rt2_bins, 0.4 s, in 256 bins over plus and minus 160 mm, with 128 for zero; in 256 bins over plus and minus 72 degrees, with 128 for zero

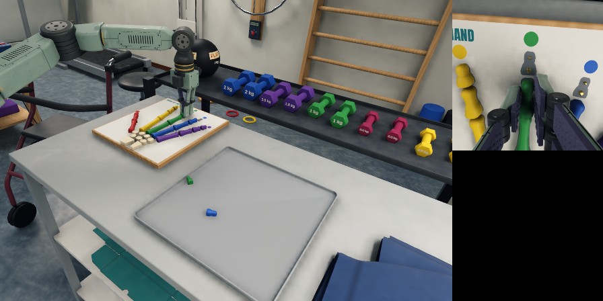R 817 -164 43, 0 0 -100, 9 -100 0, 13. Base. Camera 126 -839 511, 68 48 -55, 60 -80 5

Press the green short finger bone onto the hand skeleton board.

0 128 128 125 128 128 128 254 128 128 128
